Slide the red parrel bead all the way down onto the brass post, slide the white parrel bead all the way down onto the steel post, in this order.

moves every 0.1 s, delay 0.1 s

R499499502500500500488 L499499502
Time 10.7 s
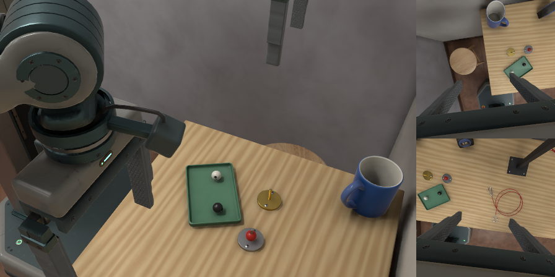C545 R468614314500600500457500410128e384559308 L531607415500600500457500410128e520551499

R505503506501502501500
R514509513502506502472
R526517523503511503500 L500499501
R535525532505515505481
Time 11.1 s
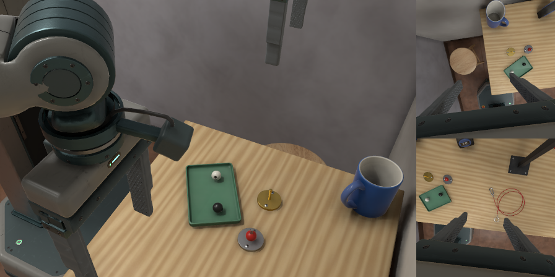C545 R470615316499600502454501411098e386559308 L531607415500600500457500410128e520551499

R541529537506518505500
R544532540507520506481e557507515
R545533540507520506500
R546533541506520506481
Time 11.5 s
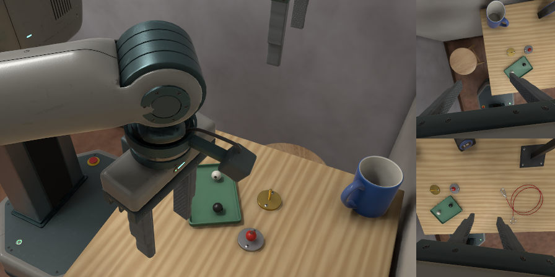C545 R483625327493599509437503423060e401561311 L531607415500600500457500410128e520551499

R546532541506520505500
R547533541506520505493
R546534540507520505500
R545536539507520505500e552524527
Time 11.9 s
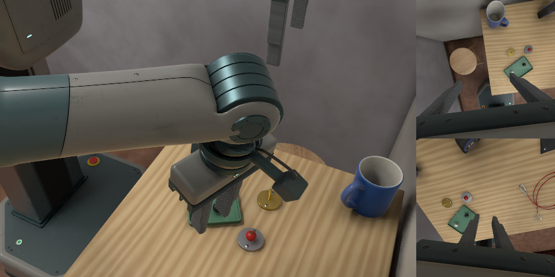C545 R499636340489598518421502439034e419565318 L531607415500600500457500410128e520551499

R541540536507520505500
R535546531506520505500
R525547523505517504500
R516544514504513503500
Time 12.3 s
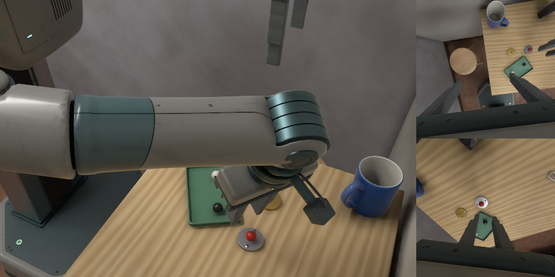C545 R512650352488595528409500458034e434573326 L531607415500600500457500410128e520551499

R507532507
hold
hold
hold
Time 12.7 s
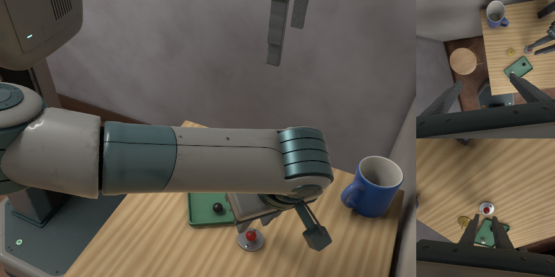C545 R515660354488594532406499466034e438581329 L531607415500600500457500410128e520551499

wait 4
R499498501
R499498502
hold
hold
R499498501
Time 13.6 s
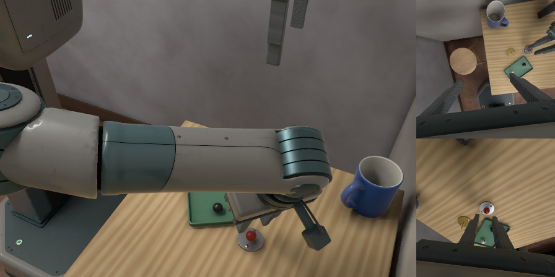C545 R515660354488594532406500466034e438581328 L531607415500600500457500410128e520551499

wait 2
R499508501500501500497
R498517501500501500494
R498524500
R499523500
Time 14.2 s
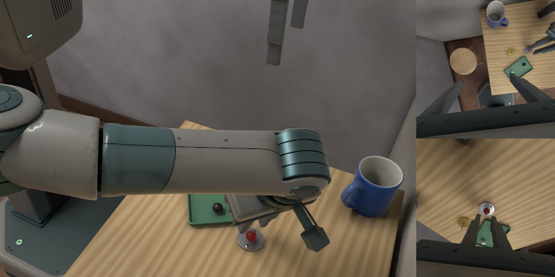C545 R515662354489594532406500467028e438582328 L531607415500600500457500410128e520551499

R499516501
hold
hold
R499500501500500500472
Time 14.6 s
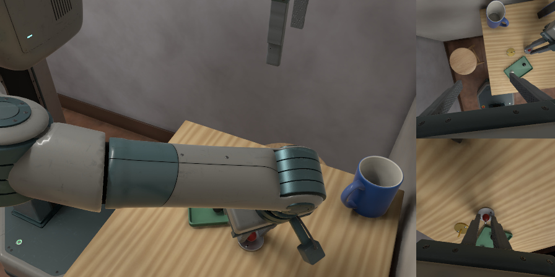C545 R515668354488594532406500467028e439586329 L531607415500600500457500410128e520551499

hold
hold
hold
hold
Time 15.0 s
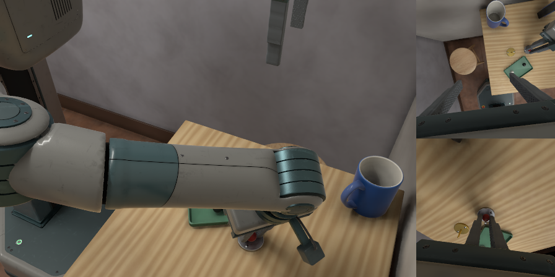C545 R515669354488594532406500467019e439586329 L531607415500600500457500410128e520551499

hold
R499494501
R499489501
R499483501e502491502
R499480501e501489502
R499478501e501489502
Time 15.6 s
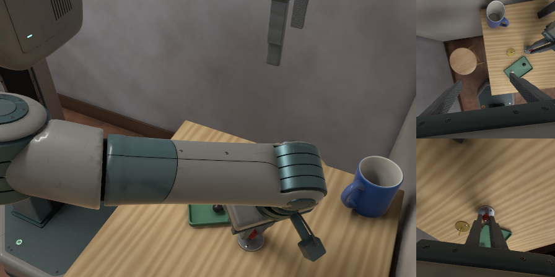C545 R515666354488594532406500467019e438585328 L531607415500600500457500410128e520551499

R500477502e503491503
R503479508e506492506
R507481517e511493510
R514486531e518494517
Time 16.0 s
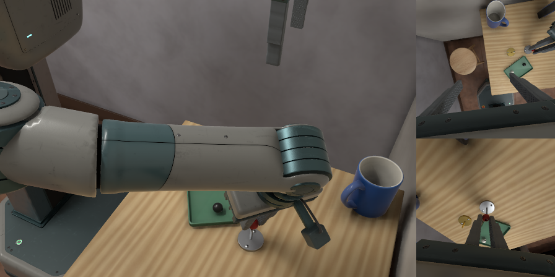C545 R515659355489594532406500467019e438581328 L531607415500600500457500410128e520551499

R519492542
R522497549
R522500548
R517505539
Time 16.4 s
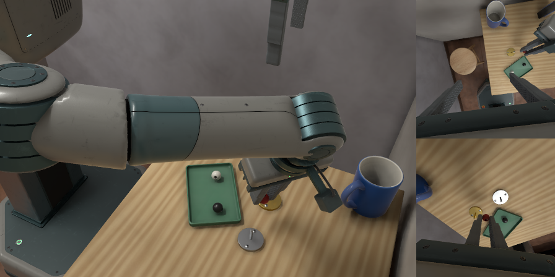C545 R521656368488594532406499467019e444579334 L531607415500600500457500410128e520550499

R512509527
R506509515
hold
hold
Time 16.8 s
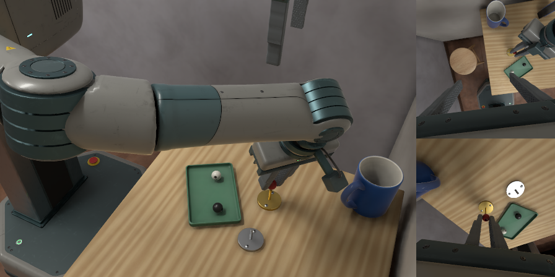C545 R525659377488594532406499467019e450581340 L531607416500600500457500410128e520550499

R499499501
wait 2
R499500501500500499500
R499502501500500498500
R498504501500500497500
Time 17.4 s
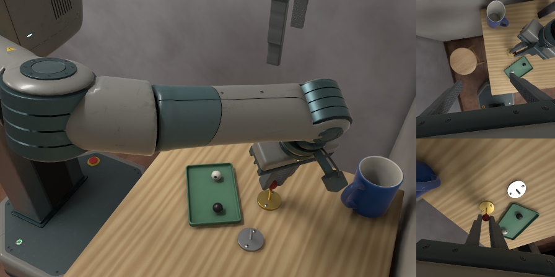C545 R525660377489594532406500467019e450581340 L531607416500600500457500410128e520550499

R498505501
R499506501
R499506500
R499506500
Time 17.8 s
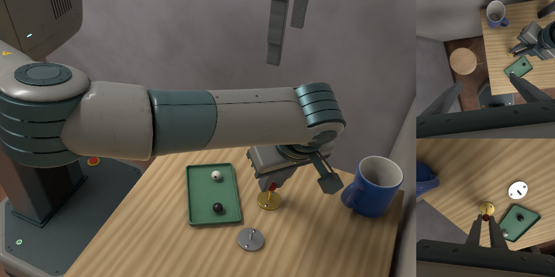C545 R525661377491594532406502467019e449582339 L531607415500600500457500410128e520550499

R499506501
R499506501
R499506501
R499506501
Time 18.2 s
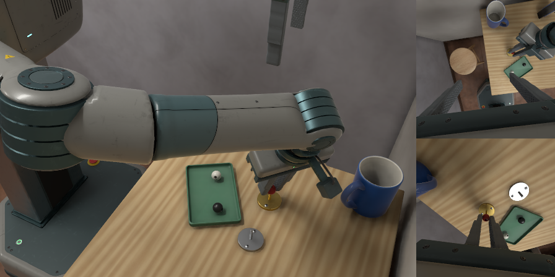C545 R525664377491594532406502467019e449583339 L531607415500600500457500410128e520550499

R499506501
R499506501
R499506500
R499506500
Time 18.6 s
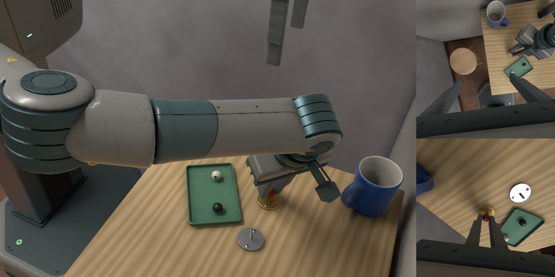C545 R525666377491594532406502467019e449585339 L531607415500600500457500410128e520550499

R499507500
R499505501
R499503501
hold
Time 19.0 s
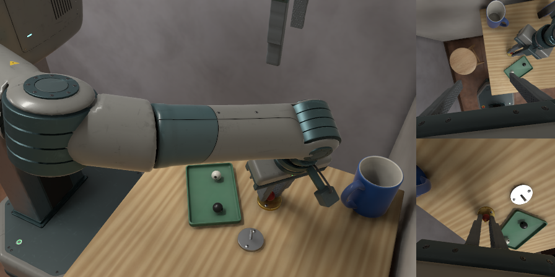C545 R525668377491594533406502467019e449586339 L531607416500600500457500410128e520550499

hold
hold
R499499501500500500515
hold
hold
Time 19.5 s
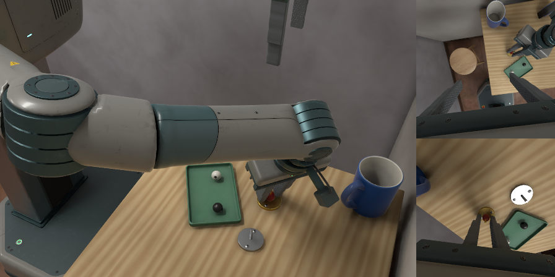C545 R525669377491594532406502467034e449586339 L531607416500600500457500410128e520550499

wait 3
R499485500
R499472500501501500500e500484501
R497460501505505500500e494483494
R493458504509509501500e487486488
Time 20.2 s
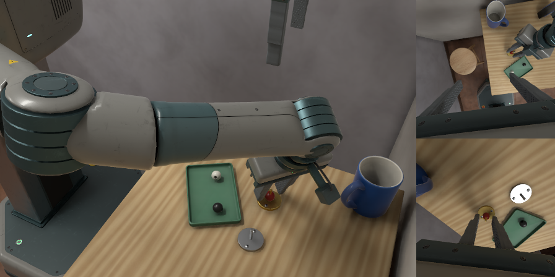C545 R525665377491594533406502467034e449584339 L531607415500600500457500410128e520550499

R484466509514513501500
R475476514516515501500
R467488518517517502500
R463493520518517502500
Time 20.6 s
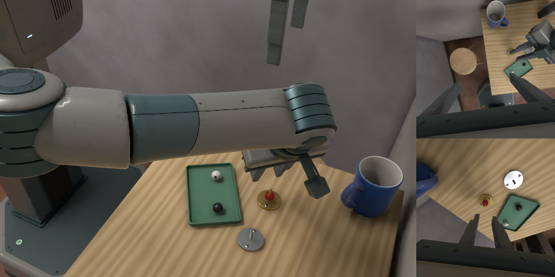C545 R522654379495589545402505480034e442581332 L531607416500600500457500410128e520551499

R461496521518517502500
R461498521518517502500
R462502521518517502500e452521471
R465507519518517502500e454522475
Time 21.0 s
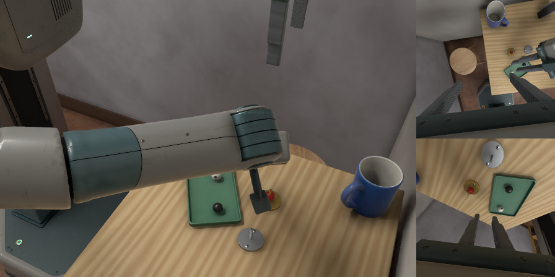C545 R510653385504579561400505500034e427585320 L531607415500600500457500410128e520551499

R474516515516515502500e462528482
R484522509513512501500e474528489
R492519505509508501500e486522495
Re493514498
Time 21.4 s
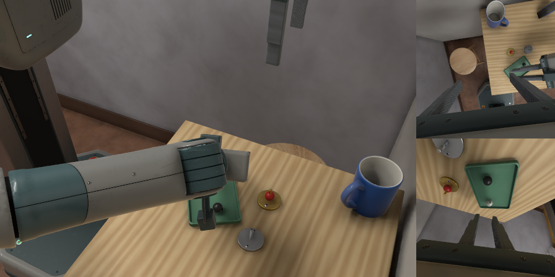C545 R501657390514567573402501518034e413592312 L531607415500600500457500410128e520550499

hold
L499499502
hold
hold
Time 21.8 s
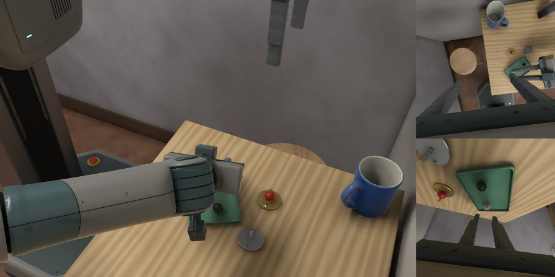C545 R500660390517564575402500522034e411595312 L531607415500600500457500410128e520551499

R500509501500500500497
R500518501
R500524501499500500497
R499522501
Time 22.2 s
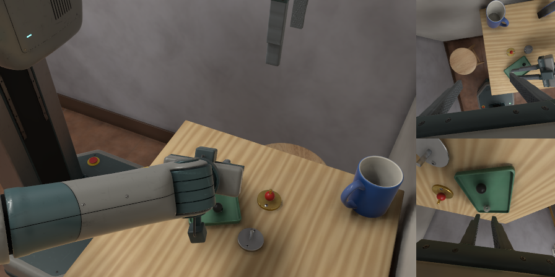C545 R500662390516564575402500522031e411597312 L531607415500600500457500410128e520551499

R499515501
R499508501500500500500
R500502501
R500499501500500500472
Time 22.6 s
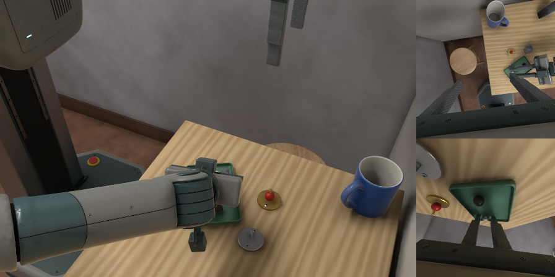C545 R500668390516564575402500521028e412600313 L531607415500600500457500410128e520551499

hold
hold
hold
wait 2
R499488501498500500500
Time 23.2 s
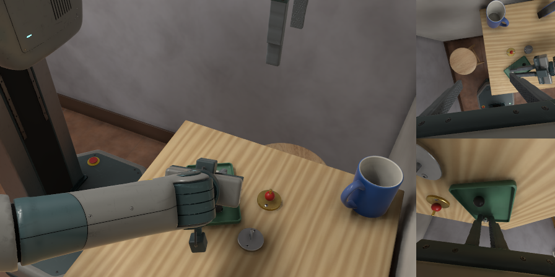C545 R500668390516564575402500521019e412600313 L531607415500600500457500410128e520551499

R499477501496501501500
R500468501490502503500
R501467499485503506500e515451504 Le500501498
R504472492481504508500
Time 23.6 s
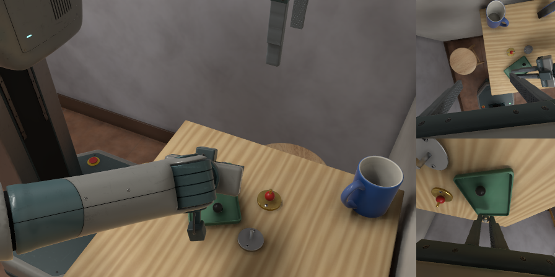C545 R500662390516569571403500523019e412595312 L531607415500600500457500410128e520551499

R507477484479504508500
R509486477478504508500
R511492473477505508500
R512497470477505508500
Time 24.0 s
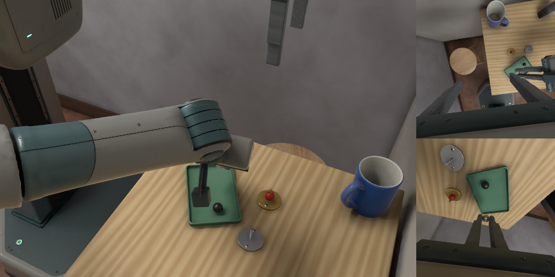C545 R502655385512584553404497527019e418579315 L531607416500600500457500410128e520550499

R513499469477505508500
R512500469477505508500e530470525
R512500469477505508500e531472527
R512499469478505508500e532475529
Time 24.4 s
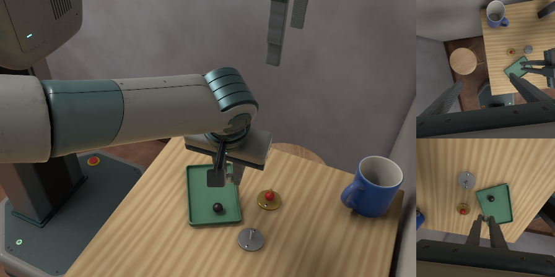C545 R507655375506595529406496534019e426568321 L531607415500600500457500410128e520550499

R512499469478504508500
R512500469478504507500
R512500469477504507500
R512501469477505507500
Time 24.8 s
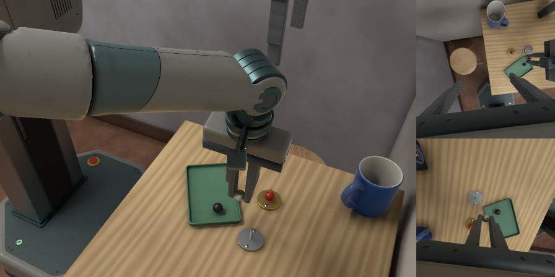C545 R511655365499600505408497539019e435560330 L531607416500600500457500410128e520550499

R512503470478505507500
R510508475481504506500e530508528
R507513482485503505500e525518520
R503512490490502503500e516519511
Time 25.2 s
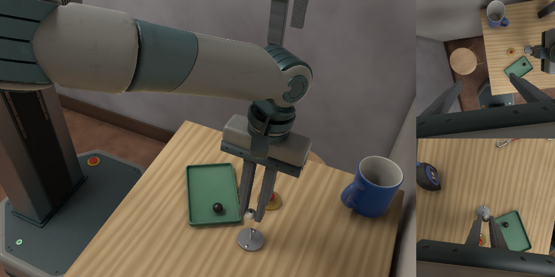C545 R515657355490598483411499545019e445558340 L531607416500600500457500410128e520550499

Re508513505
R499502499
hold
hold
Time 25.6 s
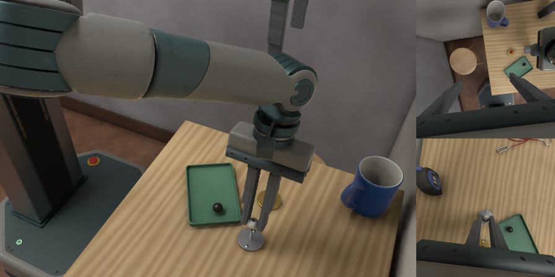C545 R516660353488596476411501546019e449562343 L531607416500600500457500410128e520550499

hold
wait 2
R499501500499500499500
R499504500498500499500
R499506500
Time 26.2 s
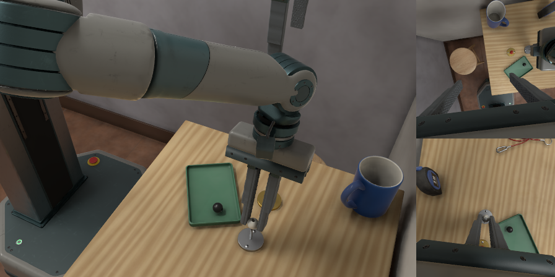C545 R516660353489596476411501546019e449562343 L531607416500600500457500410128e520550499

R499506501
R499506501
R499506500
R499507501
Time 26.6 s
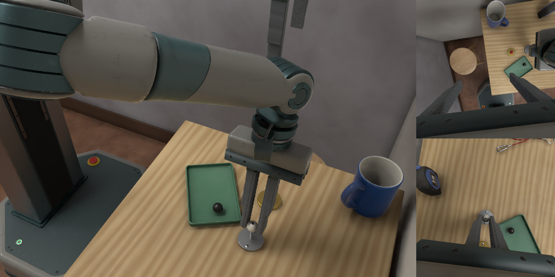C545 R516662353489596475411502546019e449563343 L531607416500600500457500410128e520550499

R499506501
R499506501
R499506501
R499506501
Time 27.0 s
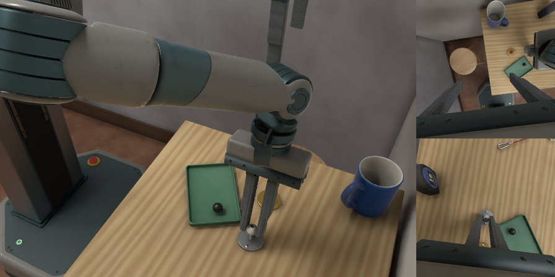C545 R515665353489596475411502546019e450564343 L531607416500600500457500410128e520550499

R499506501
R499506500
R499506500
R499506500
